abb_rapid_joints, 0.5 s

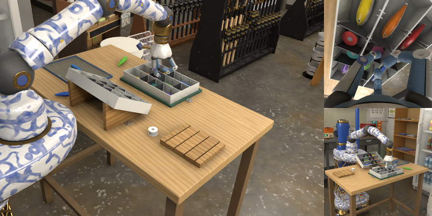R joints -5 60 0 55 0 65 6, 677 60 41, 0 1 -100, 100 -1 0, 10, tips 0 1 146, 16 10 108, -16 9 109. Torso joints 503. Base. Camera -218 -768 647, 63 56 -53, 69 -72 6
MoveAbsJ [-5.2,60.5,0.5,54.7,-0.1,64.6,6.1], vmax, fine, tool0;
g_MoveTo 9.7;
Set_thumb [0.0,0.8,146.4];
Set_index [16.5,9.5,108.3];
Set_middle [-16.5,9.1,108.6];
Set_torso [502.5];
Set_base [0.0,0.0,0.0];

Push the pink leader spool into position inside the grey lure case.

MoveAbsJ [-5.4,59.6,0.5,56.6,-0.1,63.6,6.3], vmax, fine, tool0;
g_MoveTo 9.5;
Set_thumb [0.0,-0.3,147.0];
Set_index [16.9,10.0,108.1];
Set_middle [-16.6,9.1,108.6];
Set_base [0.0,-0.1,0.0];
